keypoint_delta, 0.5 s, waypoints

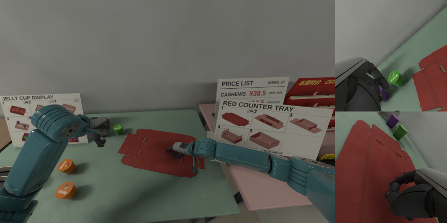R 53 583 315, -8 99 7, -78 -11 62, 0, tips 33 78 94, 28 110 122, 5 40 64. L -257 384 294, 0 100 1, 14 1 -99, 27, tips 16 -17 106, 16 -76 107, 6 -43 74. Base. Camera 1387, 0 64 77, 100 0 0

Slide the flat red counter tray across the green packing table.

R495504443504499496498500485t501501500i501494501m500500500 L500500500499500505500500496t500501500i500500500m500500499 B500500500
